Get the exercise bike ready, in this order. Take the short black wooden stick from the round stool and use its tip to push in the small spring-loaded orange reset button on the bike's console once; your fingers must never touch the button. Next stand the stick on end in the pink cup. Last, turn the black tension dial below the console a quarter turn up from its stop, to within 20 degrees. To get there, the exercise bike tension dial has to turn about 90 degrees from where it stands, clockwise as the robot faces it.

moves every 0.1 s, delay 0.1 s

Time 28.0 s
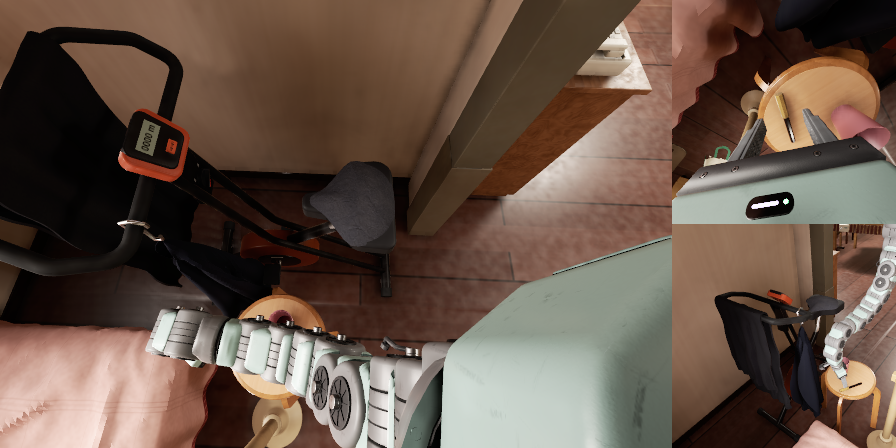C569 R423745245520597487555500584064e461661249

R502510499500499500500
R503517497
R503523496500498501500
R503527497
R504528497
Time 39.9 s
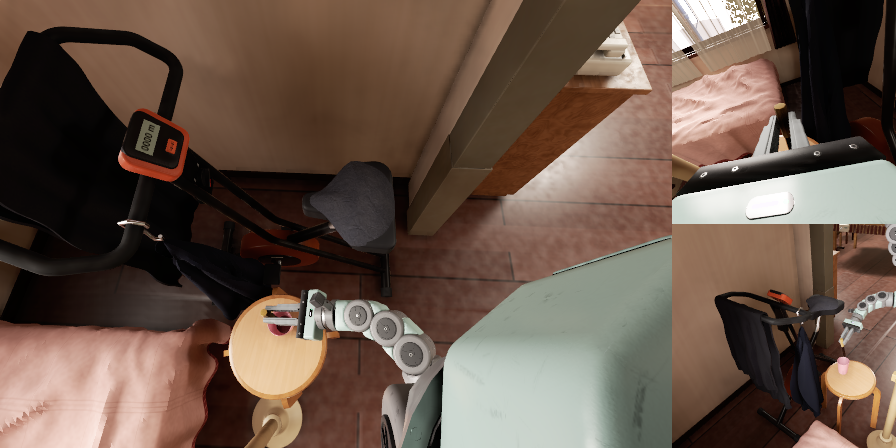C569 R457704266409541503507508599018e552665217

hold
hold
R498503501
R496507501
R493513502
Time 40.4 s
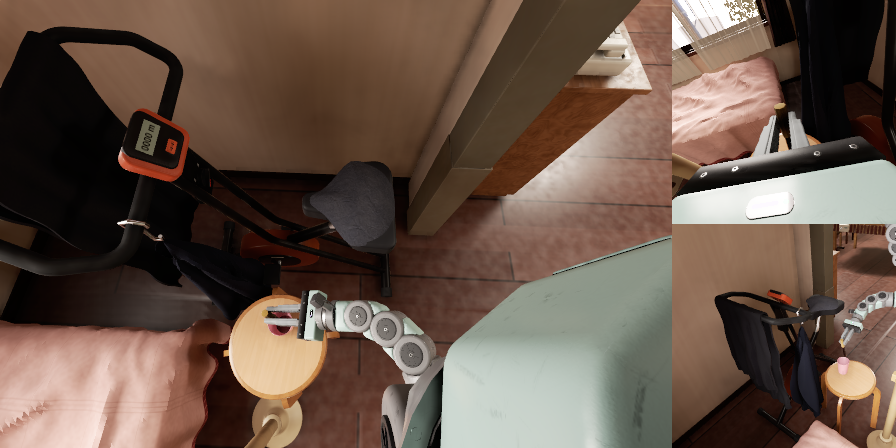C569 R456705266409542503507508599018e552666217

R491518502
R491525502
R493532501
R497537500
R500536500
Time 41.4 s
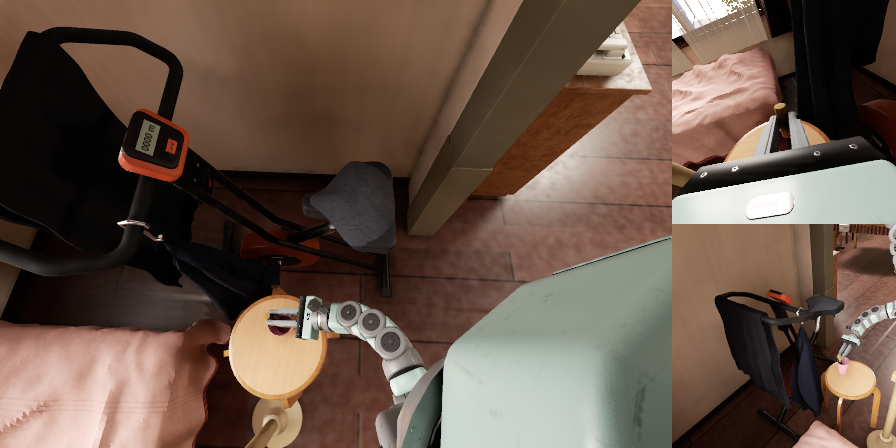C569 R452733267409540503507508599018e544679220

R500504499500500499524
R500502500
hold
hold
hold
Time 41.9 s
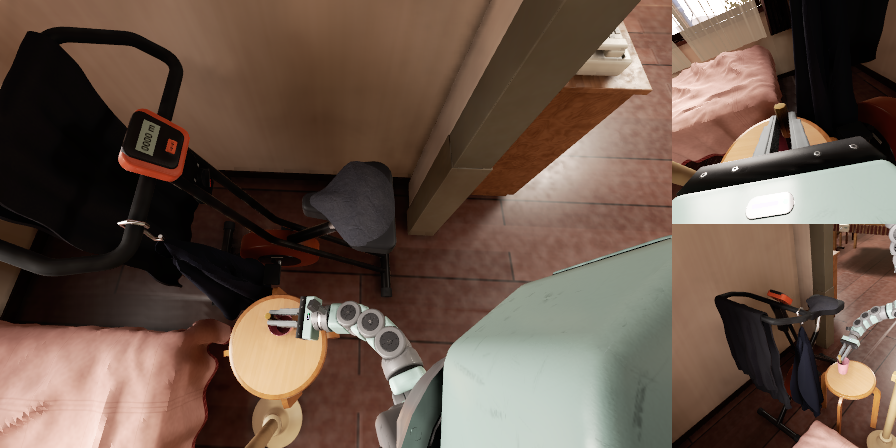C569 R452734267409541503508508599020e543679220

hold
hold
hold
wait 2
R503498500
R506495499
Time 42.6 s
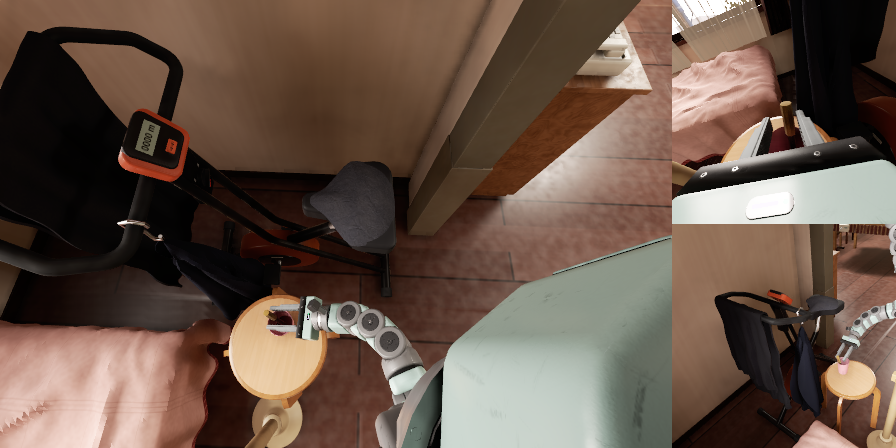C569 R452734267409541503507508599042e543679220

R512491499
R517486499500500501500
R522480498500501502500
R525474497500502503500
R523466497500503505500
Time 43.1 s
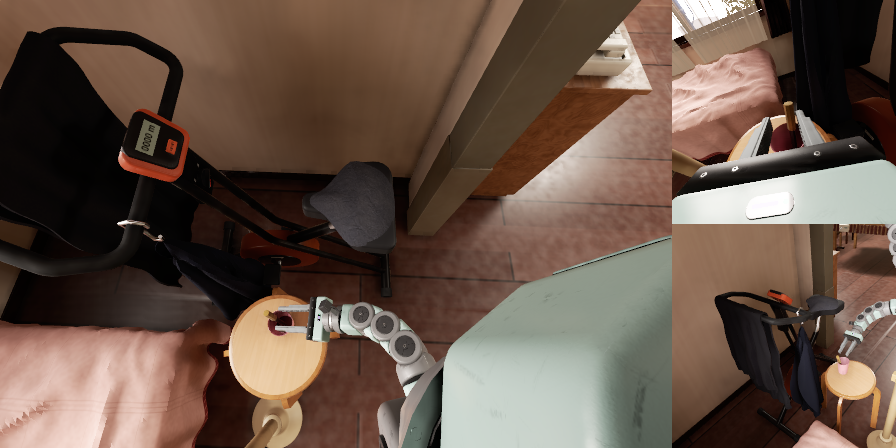C569 R461726266409541504508508599042e550675217

R518459499499503507500
R511454504498504508500
R504451512497504509500
R498451520495503509500
R493453527493503508500
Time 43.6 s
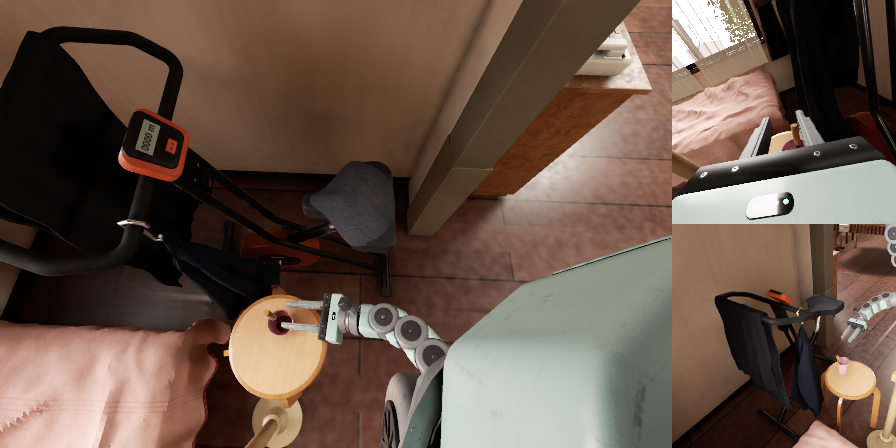C569 R468704268405531509514513598042e558665212

R488455533492503508500
R485459535492502508500
R482462537491502507500e500502541
R480465538490502506497e500500545
R480467539490502506500e497500548
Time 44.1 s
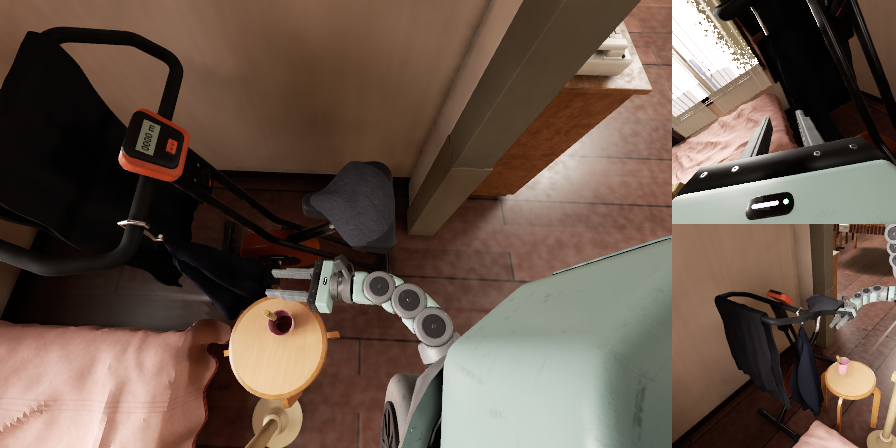C569 R460682285403521508514530594042e559663228

R479469541489502506500
R478473543488502505500
R477476544487502505497
R477479545486501505500
R477481545485501505500
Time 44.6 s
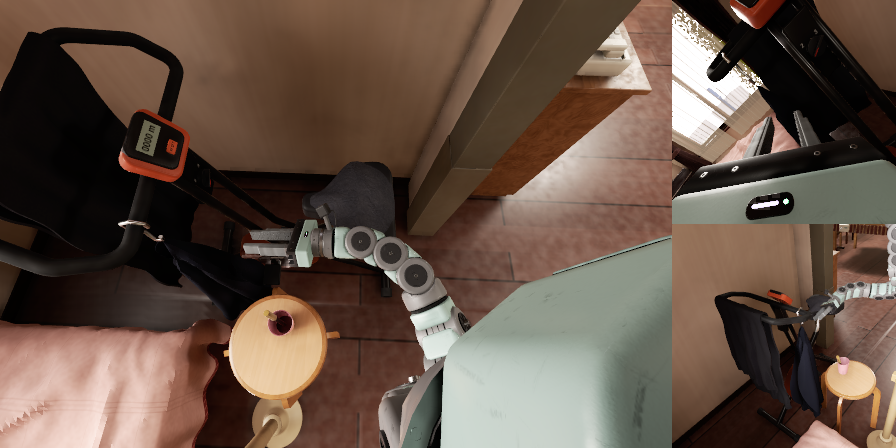C569 R449667307401513505511551585036e555664255

R477485546484501505500
R477488545483501504500
R479492546483501504500e476497543
R481496544483501504500e476497539
R484499538484501504500e477497532
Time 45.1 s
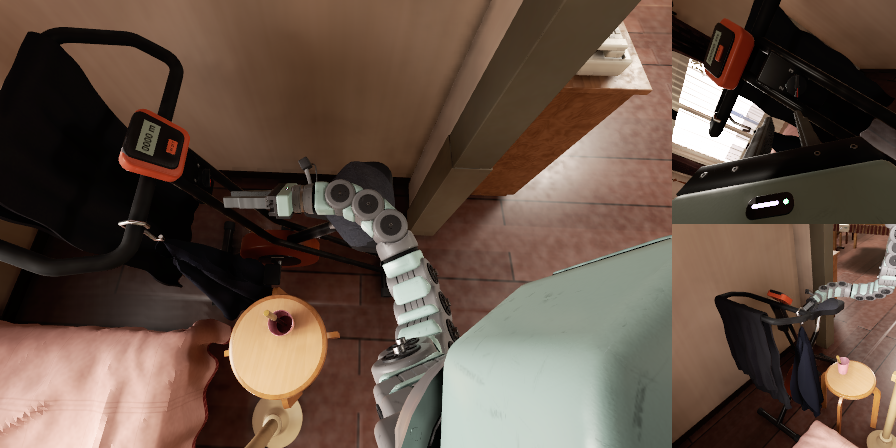C569 R437660330400504501504575566036e542663280

R486501530486501503500e479497525
R491503522490501501500
R495502515494501500500
R499502507497501500500
hold
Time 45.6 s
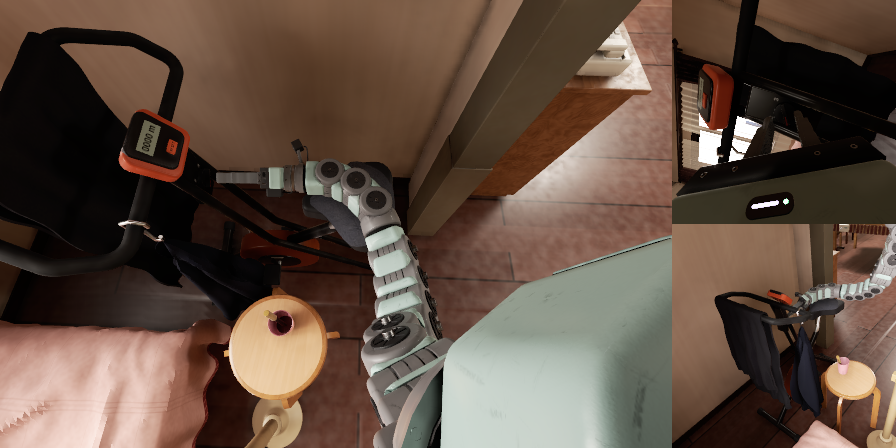C569 R431661343400500501500587550036e532662293

hold
hold
R497500501500500500496
R494500501500500500494
R490500501
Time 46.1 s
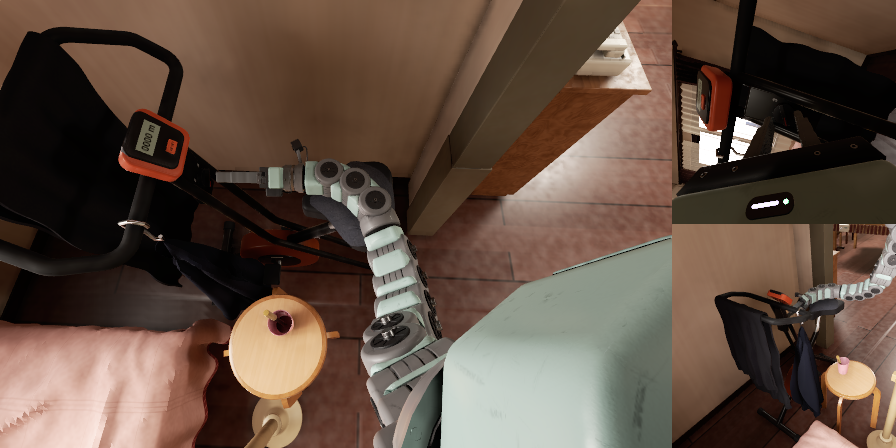C569 R431661343400500501500587550036e531662293

R487500500
R485500500
R486500501
R489500501
R491500500
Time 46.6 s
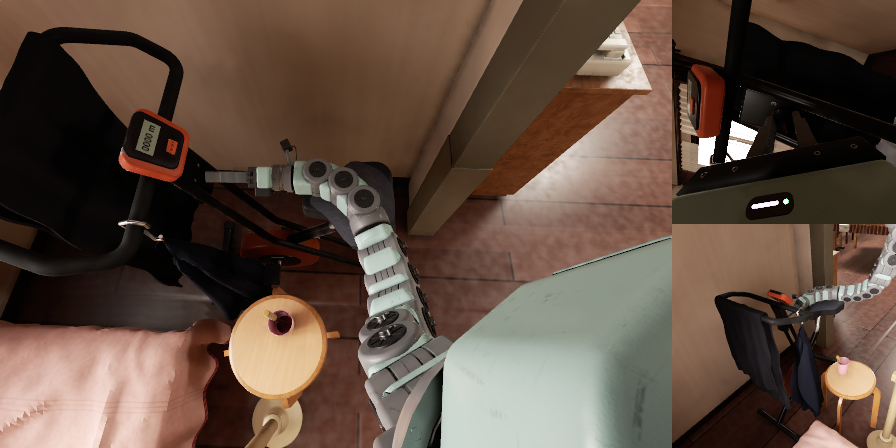C569 R424661343400499501500587550030e526662294

R494500500
R496500500
R497500500500500500470
hold
hold
hold
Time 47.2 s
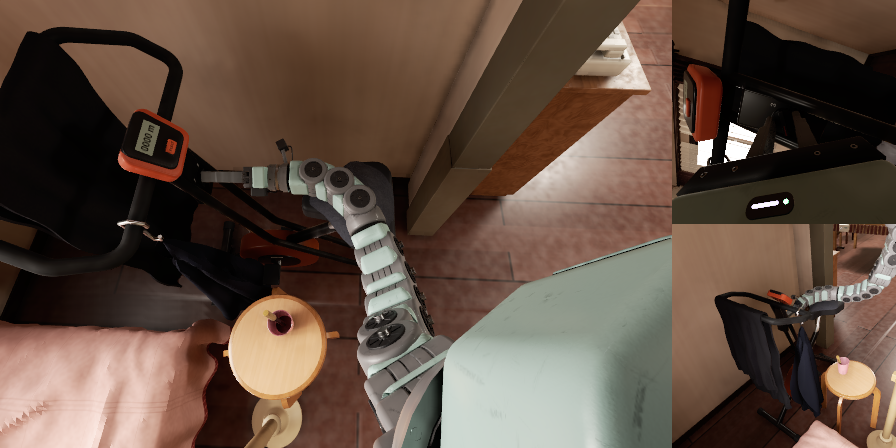C569 R422661343400500501500587550030e525662295

hold
hold
hold
hold
hold
